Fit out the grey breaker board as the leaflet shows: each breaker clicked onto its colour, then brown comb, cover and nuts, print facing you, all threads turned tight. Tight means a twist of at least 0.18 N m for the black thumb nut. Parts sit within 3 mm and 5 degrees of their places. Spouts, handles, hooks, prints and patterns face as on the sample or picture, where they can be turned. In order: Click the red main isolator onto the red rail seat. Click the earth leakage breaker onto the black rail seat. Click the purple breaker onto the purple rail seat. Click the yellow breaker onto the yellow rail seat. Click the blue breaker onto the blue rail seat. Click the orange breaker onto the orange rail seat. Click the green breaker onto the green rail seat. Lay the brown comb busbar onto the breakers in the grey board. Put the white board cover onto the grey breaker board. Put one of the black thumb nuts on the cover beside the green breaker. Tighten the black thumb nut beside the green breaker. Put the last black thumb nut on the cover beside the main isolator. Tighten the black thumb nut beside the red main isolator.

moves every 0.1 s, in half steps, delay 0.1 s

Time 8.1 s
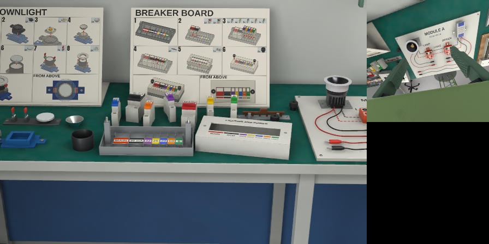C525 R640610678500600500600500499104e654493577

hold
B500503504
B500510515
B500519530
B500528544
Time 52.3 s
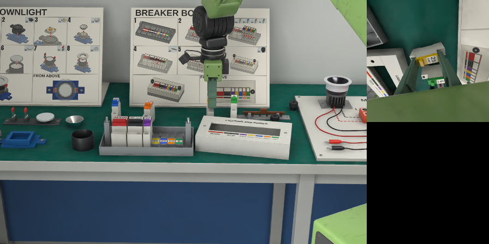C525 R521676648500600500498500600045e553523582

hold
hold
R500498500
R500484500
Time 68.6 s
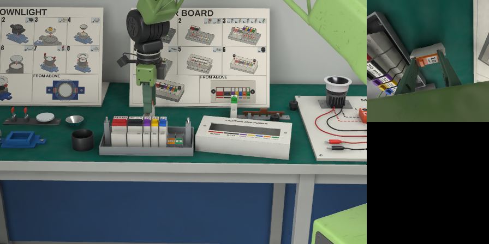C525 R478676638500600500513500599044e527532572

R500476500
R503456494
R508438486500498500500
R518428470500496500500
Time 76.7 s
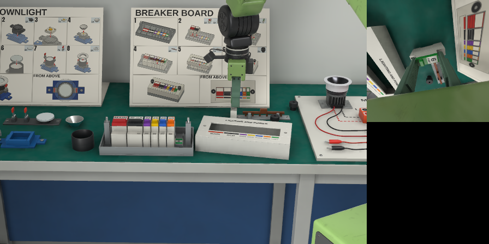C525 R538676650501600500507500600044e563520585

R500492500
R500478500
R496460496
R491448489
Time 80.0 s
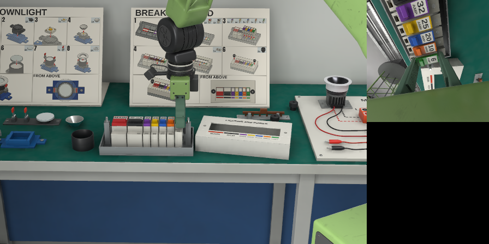C525 R500673608500600501500499600044e534509561

R500522500
R500530500
R500540500
R501542499
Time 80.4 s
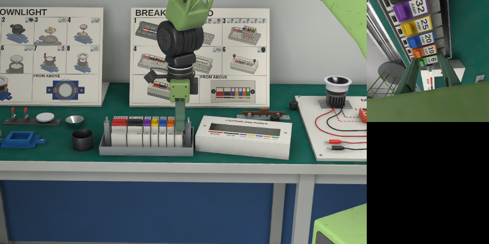C525 R500674608500600500500500600044e533511562

R501540499
R501524499
R501508499
R501504499
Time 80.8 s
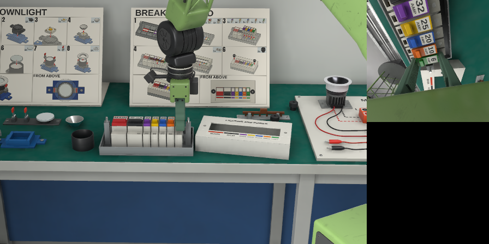C525 R500674608500600500500500600044e534511562

hold
hold
R500504500501500501511
R500502500
hold
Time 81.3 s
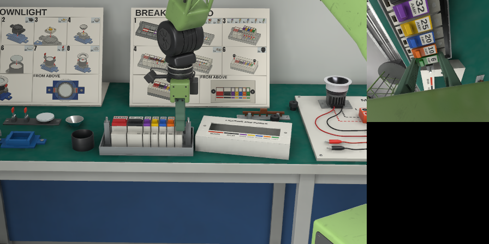C525 R500675608500600500500500600048e534511562

R500494500
R500484500
R500472500
R503462500500502500500
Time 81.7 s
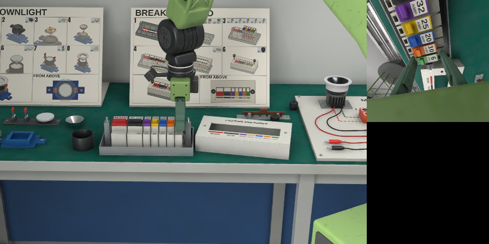C525 R500672608500600501500499600055e534509561

R509456505500506500500
R527460521500522500500
R549466536500538500500
R569478549499552499500
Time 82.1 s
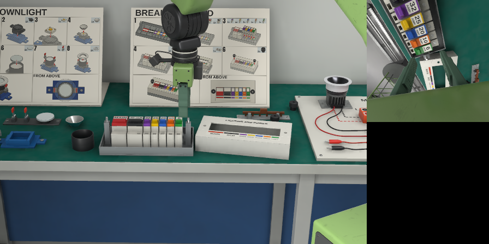C525 R504663611500600501512499599055e539503559

R580486558499560499500
R586496563500564500500
R586502563500566500500
R585506562500566500500
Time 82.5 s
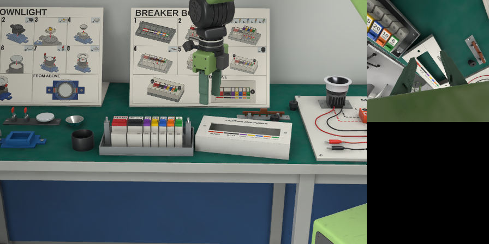C525 R521661623500600500554500584055e551502565

R585510562500566500500
R586514563500566500500
R585520562500564500500
R583524560500564500500
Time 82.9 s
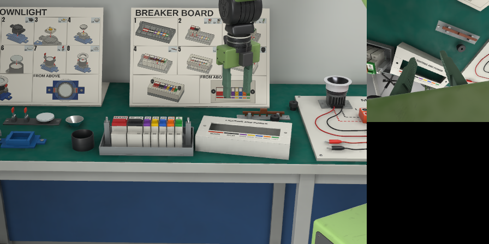C525 R540663637500600500588500548055e564505574

R579528559501562499500
R568536551501552499500
R553540540500540500500
R533538523500526500500
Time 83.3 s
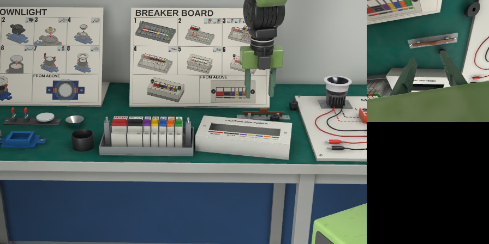C525 R556670648500600500600500508055e575512583

R514536511501512501500
R503524503
R503514500
hold
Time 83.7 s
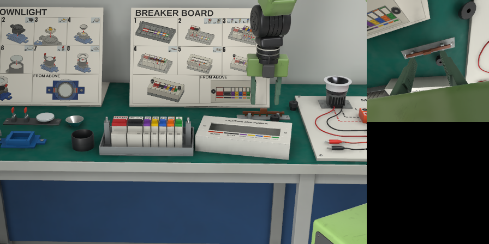C525 R559677651499600500600501499055e577517588

hold
hold
R499500504499500499475
R496504507
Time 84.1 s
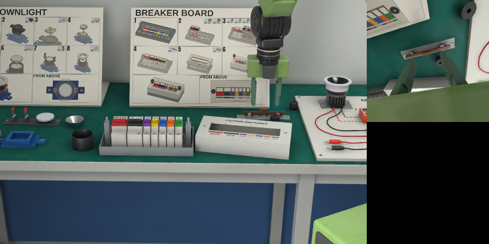C525 R559677651500600500600500499055e577518588

R497512506
R499518501
R500524500
R500526500
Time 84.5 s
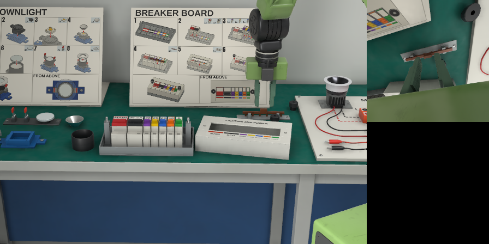C525 R558680652500600500600500499030e577520590

R500522500
R500514500
R500506500
hold
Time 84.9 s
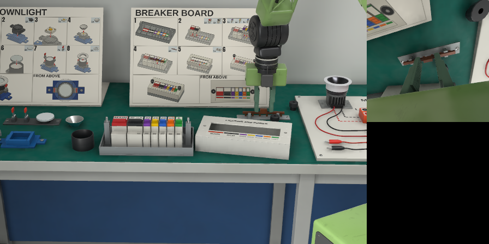C525 R558684652500600499600500499030e576523591

hold
R500500500501500499479
hold
hold
hold
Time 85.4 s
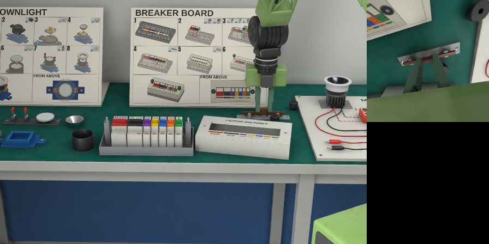C525 R558684652501600500600499499020e576523591

hold
hold
R500498500
R500484500
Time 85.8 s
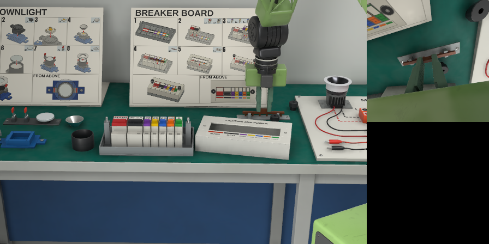C525 R558684652501600500600499499019e576523591

R499466499
R491454492
R478452485
R455452468
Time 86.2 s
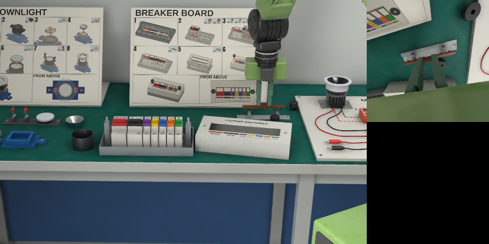C525 R558678651501600500600499499018e576519589

R434452451
R420458442
R415464438
R412468435
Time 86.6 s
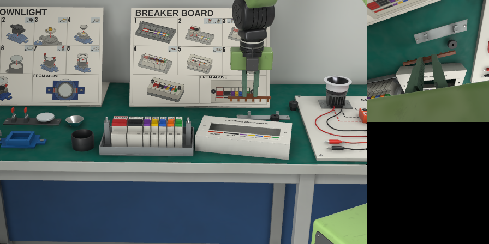C525 R545668642501600500600499499018e568510580

R411472434
R409476436
R411480434499500501500
R411484434
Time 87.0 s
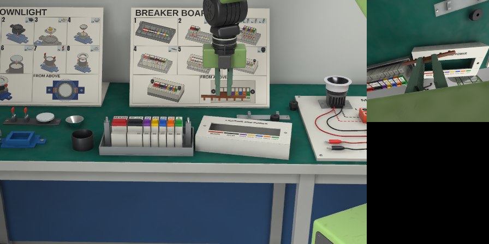C525 R526662628501600500600499500018e555503569

R411488434
R409492433
R409496433
R412506435
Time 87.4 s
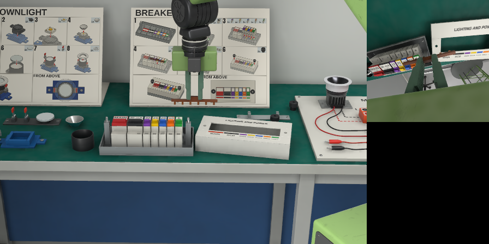C525 R506659614501600500600499499018e543500559

R418518441
R434530453
R454540467
R477546484
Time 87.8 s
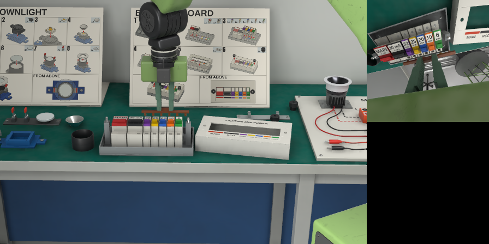C525 R489662601501600500600499500018e530503552

R491544495
R500528500
R503512500
R500504500
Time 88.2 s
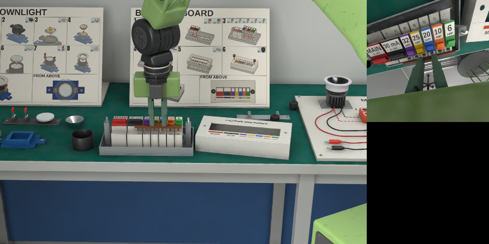C525 R486671599500600500600500500018e525509553

R500502500
R500500500
hold
hold
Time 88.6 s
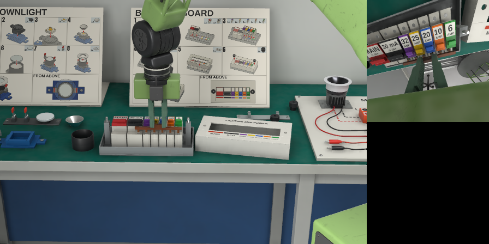C525 R486671599500600500600500500018e525509554

hold
R500502500
R501506501
R501510501
R500510500
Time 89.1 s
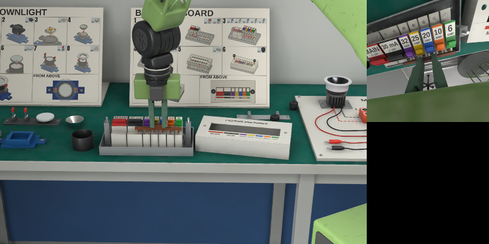C525 R486672599500600500600500500018e525509554

R500510500
R500510500
R500510500
R500508500
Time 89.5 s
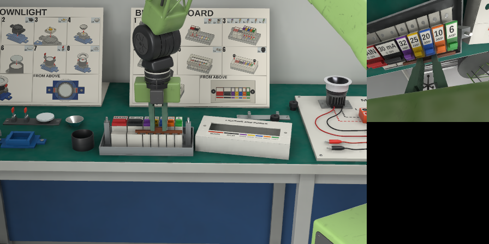C525 R486674599500600500600500500018e524511555

hold
hold
R500502500500498500510
R500500500500498500509
hold
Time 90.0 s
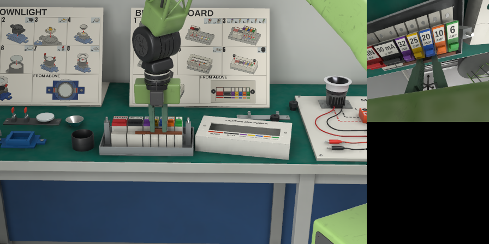C525 R486675599501600500600499500018e524512555

R500496500
R500484500
R500472500
R503460500500498500500
